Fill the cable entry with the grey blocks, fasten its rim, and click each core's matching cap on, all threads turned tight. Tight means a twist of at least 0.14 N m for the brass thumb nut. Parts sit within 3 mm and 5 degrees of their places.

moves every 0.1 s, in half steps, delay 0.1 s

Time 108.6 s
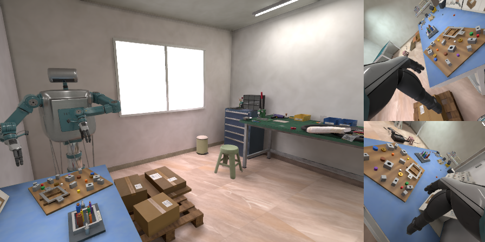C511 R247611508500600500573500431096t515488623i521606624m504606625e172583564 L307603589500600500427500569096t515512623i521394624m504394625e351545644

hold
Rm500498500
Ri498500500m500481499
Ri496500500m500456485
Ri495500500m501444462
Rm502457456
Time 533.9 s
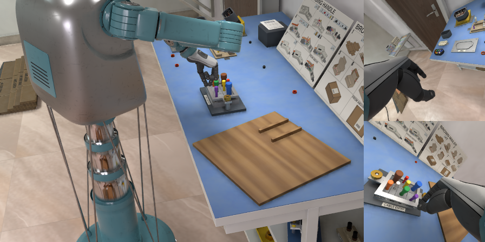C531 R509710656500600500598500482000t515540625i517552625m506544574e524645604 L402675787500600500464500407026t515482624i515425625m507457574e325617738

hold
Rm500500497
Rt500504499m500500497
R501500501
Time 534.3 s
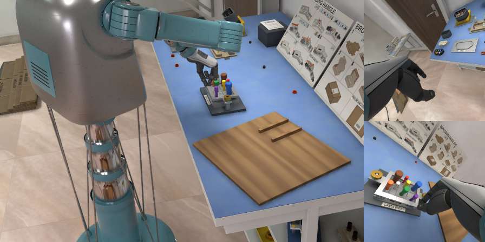C531 R509710656500600500598500482000t515539624i517551625m506544570e524645604 L402675787500600500464500407026t515482624i515425625m507457574e325617738

R517500507500498500500e504488499
R532502512t500505499i500496499e506484495
R536502513e506488492
R532502512501500499500e503492494
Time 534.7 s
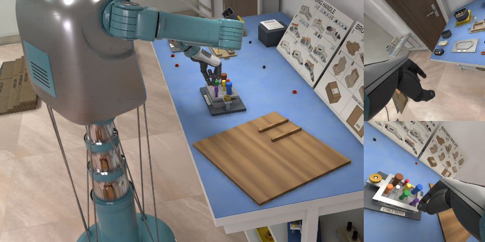C531 R513710658500600500599500483000t515539625i517551625m506544569e525643603 L402675787500600500464500407026t515482624i515425625m507457574e325617738

R519506507
R507512502i501497499
R500516500
R497512500t501504498
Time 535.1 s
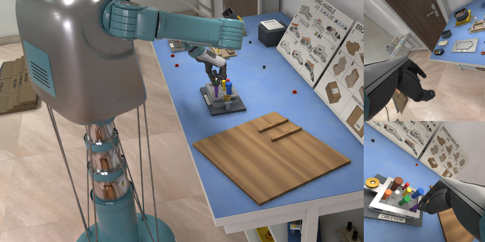C531 R517712659500600500599500483000t515540625i517551626m506544569e525643603 L402676787500600500464500407026t515482624i515425625m507457574e325617738

R499514499
R499518496t501505498i501495498m500500499
R499524496m500500498
R499528496
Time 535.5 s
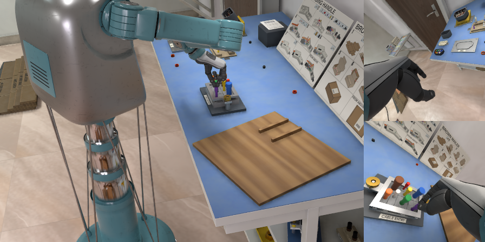C531 R516713659501600501599499483000t515540624i517551625m506544568e524644603 L402675787500600500464500407026t515482624i515425625m507457574e325617738

R497530494i500495499
R499532493t501506499i500494498
hold
hold
R499532493
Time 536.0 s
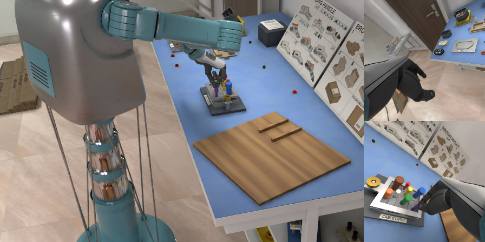C531 R516713660501600502599499483000t514540624i517551625m506544567e524644602 L402676787500600500464500407026t515482624i515425625m507457574e325617738

hold
R499528493
R500506497
R504484502497498503500
R527480506e507478496
R548484508e509474492
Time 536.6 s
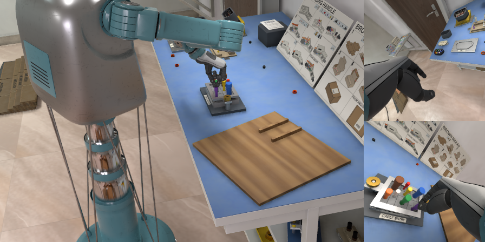C531 R517712660500600500599500484000t515540624i517551625m506544567e525644602 L402676787500600500464500407026t515482624i515425625m507457574e325617738

R555494507
R549498507500502500500
R528498504
R510500502
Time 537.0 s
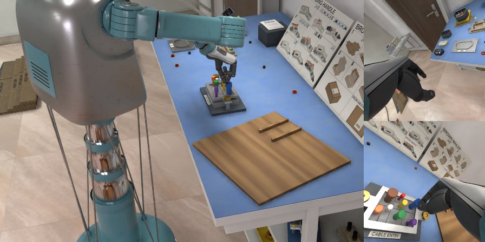C531 R527710661500600500599500483000t515540625i517551625m506544567e526640600 L402675787500600500464500407026t515482624i515425625m507457574e325617738

R500504500
R500508500t501504499i501495499
R499514499
R499522496t501506498i501494498
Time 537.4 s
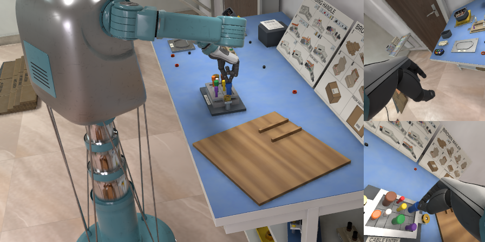C531 R528711662500600501599500483000t514540625i517551625m506544567e526640600 L402675787500600500464500407026t515482624i515425625m507457574e325617738

R499528496t501505499i500496499
R497532494t501504499i500498499m500500502
R497536494t501505499m500500504
R499538493t502507498i501493498m500500502
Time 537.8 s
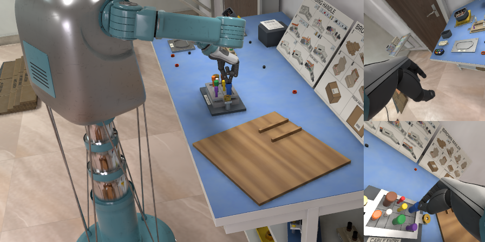C531 R528711662501600502599500483000t514541624i517552626m506544567e526640600 L402675787500600500464500407026t515482624i515425625m507457574e325617738

Rm500500499
hold
Rm500500498
hold
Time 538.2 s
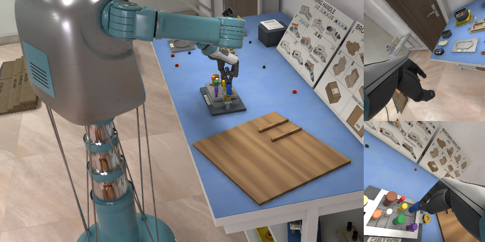C531 R528711662501600502599500483000t514541624i517552626m506544569e526640600 L401676787500600500464500407026t515482624i515425625m507457574e325617738

R500534494
R500520497
R498504504496498501500
R492498521
R483496537m500501499e492498545
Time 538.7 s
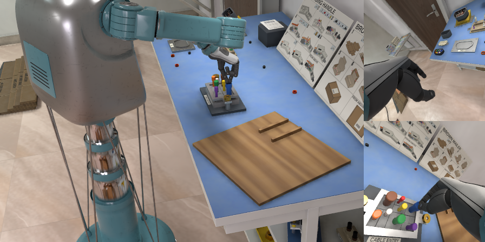C531 R528711662500600501599500484000t514541624i517551626m506544567e526640600 L402676787500600500464500407026t515482624i515425625m507457574e325618738

R480496540499502499500
R484500536
R492508521
R498514507
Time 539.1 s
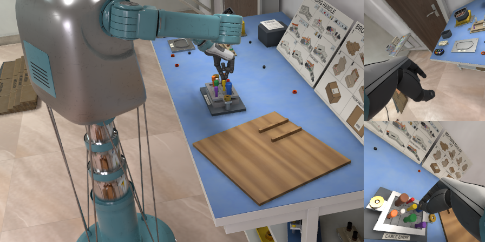C531 R524710670500600500599500483000t514541624i517551626m506545566e524641609 L402675787500600500464500407026t515482624i515425625m507457574e325617738

R500514500
R499512499
R499514499t501505499i501495499m500499501
R499518499t501507498i501494498
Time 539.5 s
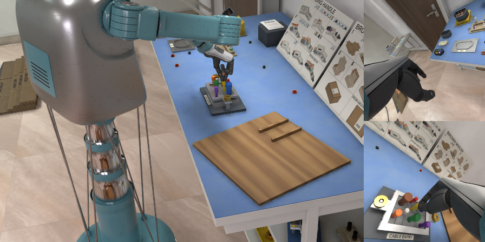C531 R524713670500600500599500483000t514541624i517551626m506545566e523642610 L402675787500600500464500407026t515482624i515425625m507457574e325617738

R499524496
R499528496t502505499i501496499
R499530496t502503499i501497499m500500502
R499532496t502504499m500500503
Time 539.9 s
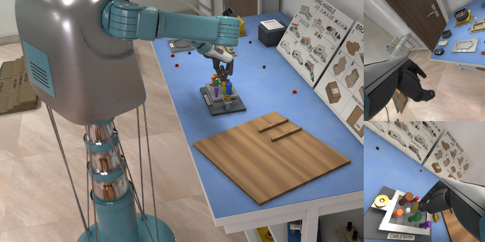C531 R524713671501600501599499483000t513541624i517551625m506544567e523643610 L402675787500600500464500407026t515482624i515425625m507457574e325617738

Rt502505499i500495499
Rt502503499i500497499
Rt502505499i501495498m500500501
Rt502506499i501493498m500500499
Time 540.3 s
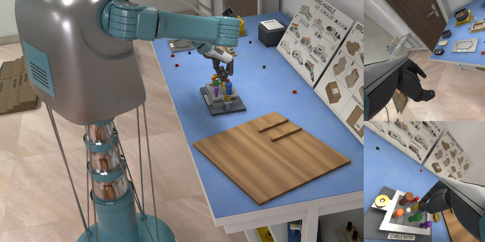C531 R524714671501600501599499483000t513542624i517552626m506544570e523643610 L402675787500600500464500407026t515482624i515425625m507457574e325617738

R500528494i501491497m500500498
R500506497
R504484502i501494498m500500498
R518480514t502505498e504480504
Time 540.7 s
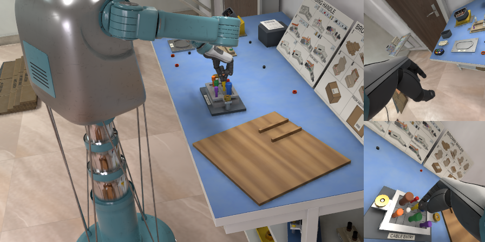C531 R524713671501600500599499483000t513542625i516552626m506544569e523643610 L402676787500600500464500407026t515482624i515425625m507457574e325617738

R530484521t502505498m501500500
R522502515t502506498m500500501
R508516506i501493498m500501500
R501518501m500500499
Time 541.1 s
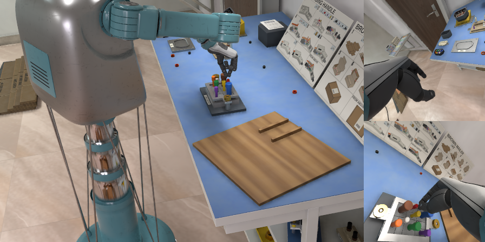C531 R528711674500600500599500483000t514541625i517552626m506544568e523641611 L402675787500600500464500407026t515482624i515425625m507457574e325617738

R500514500
R499514499i501494498m500500499
R499518496
R499524496m500500501
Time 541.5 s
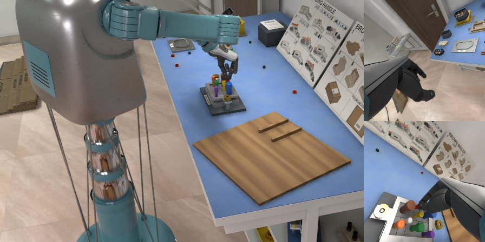C531 R528714674501600500599499483000t514541625i517551626m506544567e523642612 L402675787500600500464500407026t515482624i515425625m507457574e325617738

R500528494m500500501
R500530494i501493498m501500500
R499530493m500500499
R499532493
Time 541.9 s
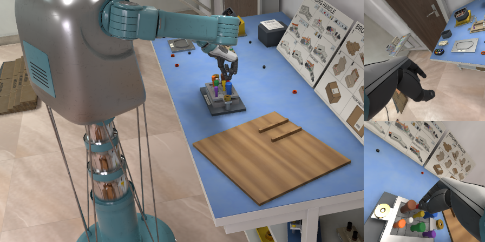C531 R528714674501600501599499483000t513542624i516552626m507544568e523643612 L402675787500600500464500407026t515482624i515425625m507457574e325617738

hold
hold
R500504497
R500480503e504484502
R493474517e501482516
